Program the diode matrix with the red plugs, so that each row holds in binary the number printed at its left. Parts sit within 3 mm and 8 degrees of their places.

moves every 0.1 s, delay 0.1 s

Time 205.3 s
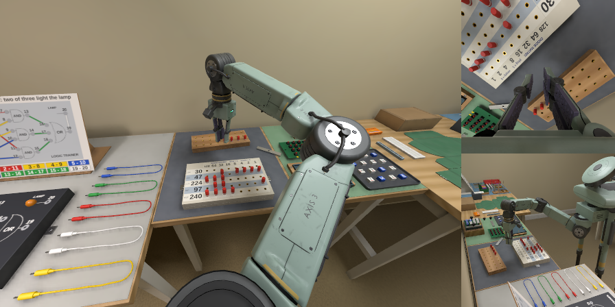C540 R495581379499600499418500557019e547544312 E492540

R501506544502498499500
R501508538
R501512531501498500500
R500516518501499500500
R500520507
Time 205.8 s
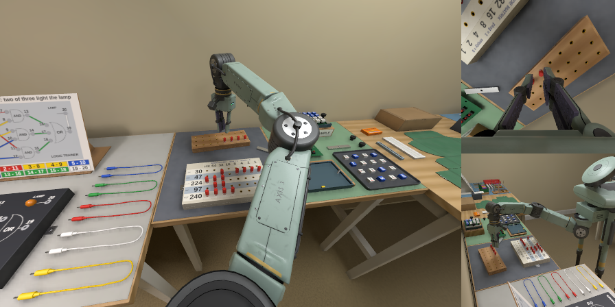C540 R495585398499600499416500555019e534548321 E492540

R500517501
R501513500
R500507500
R500504500
hold
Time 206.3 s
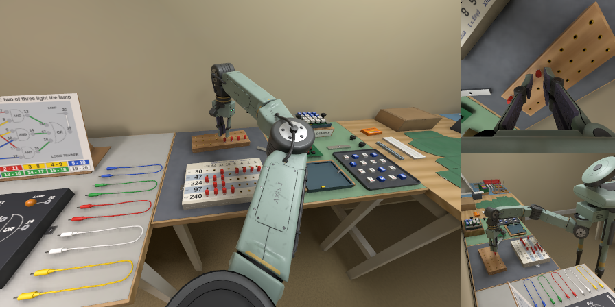C540 R495592399500600500416500555019e536551321 E492540

R500501500
hold
hold
R500505500
R500510500
R501514500
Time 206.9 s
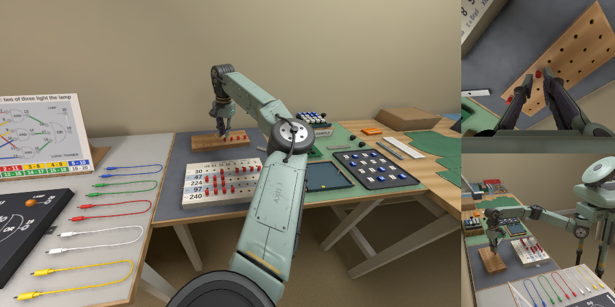C540 R495592399500600500416500555019e536551321 E492540

R500514500
R500511500
R500508500500500500481
R500504500
R500502500
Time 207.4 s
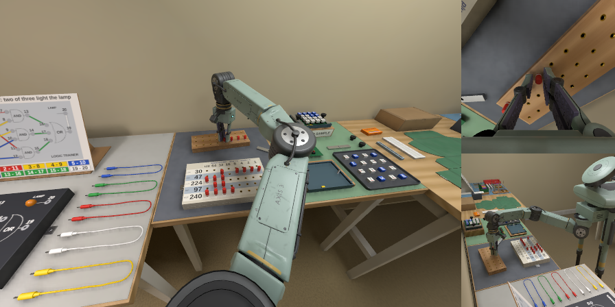C540 R495599399500600500416500555018e538554321 E492540

hold
hold
hold
hold
R500495500
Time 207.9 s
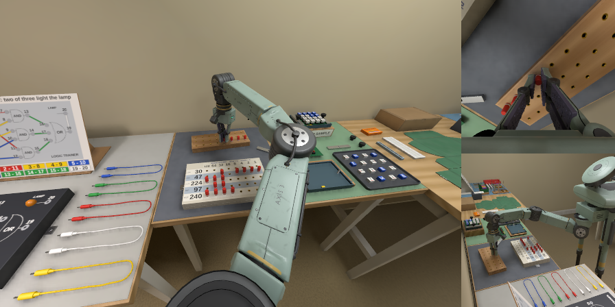C540 R495599399500600500416500555009e538554321 E492540

R500489500
R500481500
R501476498
R506472490
R511473480500501500500
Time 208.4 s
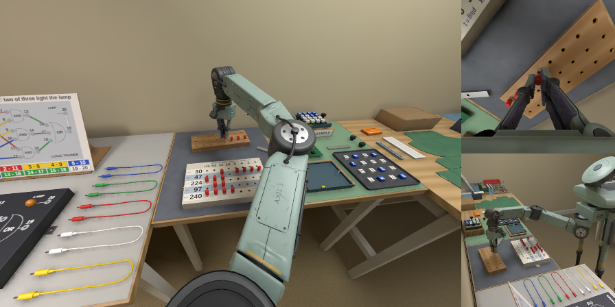C540 R495592399500600500416500555009e537551321 E492540

R518477469500502500500
R523483462
R526489457499502500500
R527494455499503500500
R527499456499503500500
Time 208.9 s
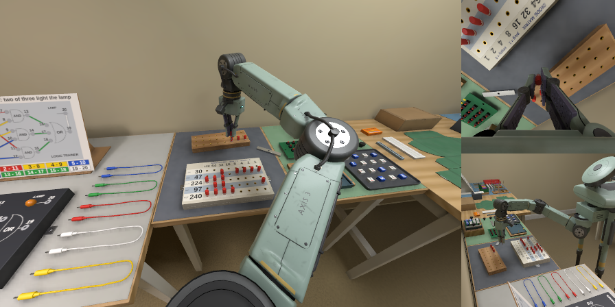C540 R506581380500600501418500557009e556545305 E492540

R527502456
R524504459498502500500e530500465
R522506462498503500500e526501466
R518508470e521503472
R514511477499502501500
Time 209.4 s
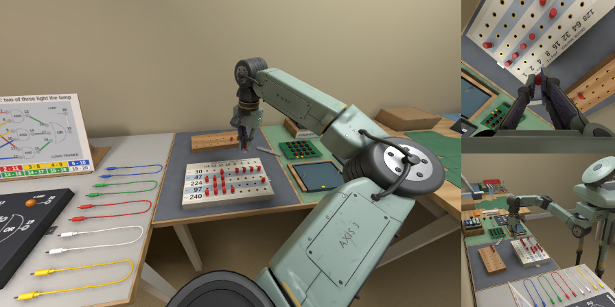C540 R518583359501600501421500561009e571545288 E492540

R508514487
R503517495
R500516500
R500511501
R500507500
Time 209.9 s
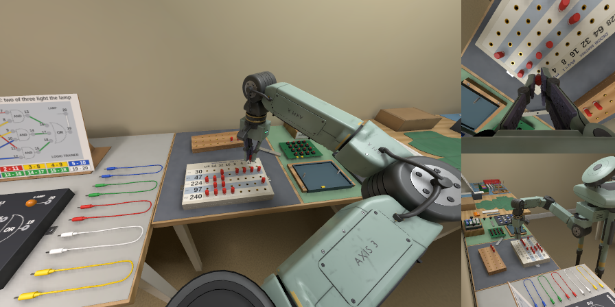C540 R521590355500600500421500562009e574549284 E492540

R500505500
R500503500
R500502500
hold
R500500500
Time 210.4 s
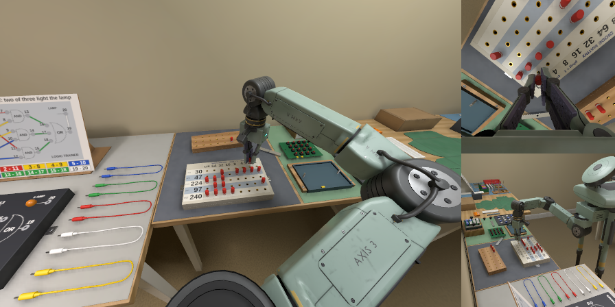C540 R521592355500600500421500562009e574550284 E492540

hold
hold
R500502501
R500505501
R500509501
R500511500
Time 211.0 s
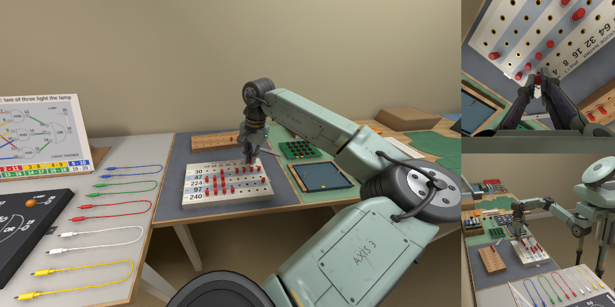C540 R521594355500600500421500562009e575551285 E492540

R500513500
R500516500
R501516500
R501515500
R501512500
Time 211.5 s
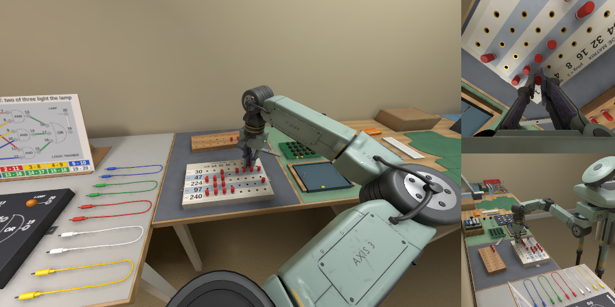C540 R521598355500600500421499562009e575553285 E492540

hold
hold
R500507500
R500502500499499500510
R500500500499499500509
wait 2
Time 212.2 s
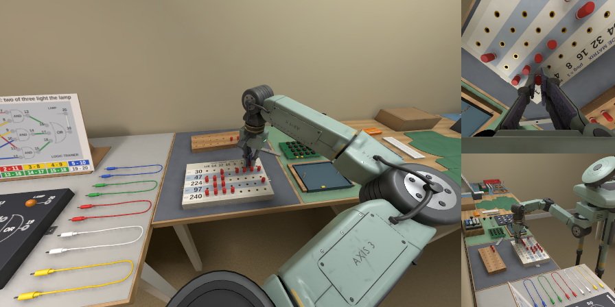C540 R521598355500600500421500561009e575553285 E492540

hold
hold
hold
hold
R500495500
R500488500
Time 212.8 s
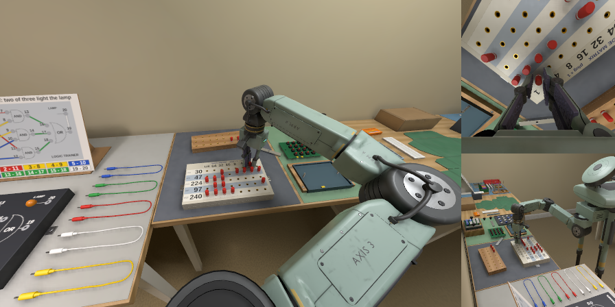C540 R521598355500600500421500561018e575553285 E492540

R500479501
R499473504
R494471516
R488475530500499500500
R483481544500498499500
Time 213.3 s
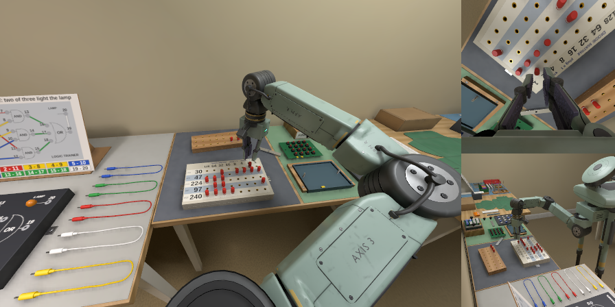C540 R519586359499600500421500561018e570547290 E492540

R480488551501497499500
R479495553501497500500
R479499553501497500500
R480503551501497500500
R481506546501497499500
